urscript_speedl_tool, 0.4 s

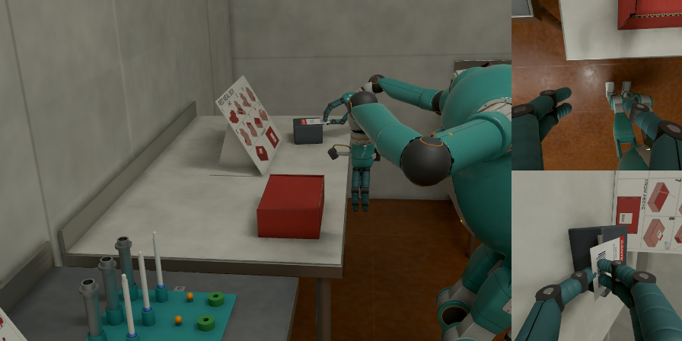R 256 667 2313, -82 58 0, -58 -82 2, 1, tips 0 -9 146, 12 9 147, -12 9 147. L 235 603 1376, 0 100 -1, 25 1 97, 68, tips 0 43 145, 12 -42 147, -12 -42 146. Base. Camera 1548, -2 35 94, 100 5 0

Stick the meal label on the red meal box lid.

speedl(in_tool([0.000, 0.000, 0.000, 0.00, 0.00, 0.00]), a=5) # right
rq_move(255) # right
set_thumb([0.000, 0.003, -0.003]) # right
set_index([0.000, 0.000, 0.000]) # right
set_middle([0.000, 0.000, 0.000]) # right
speedl(in_tool([0.000, 0.000, 0.000, 0.00, 0.00, 0.00]), a=5) # left
rq_move(118) # left
set_thumb([0.000, 0.000, 0.000]) # left
set_index([0.000, 0.000, 0.000]) # left
set_middle([0.000, 0.000, 0.000]) # left
set_base([0.000, 0.000, 0.000])
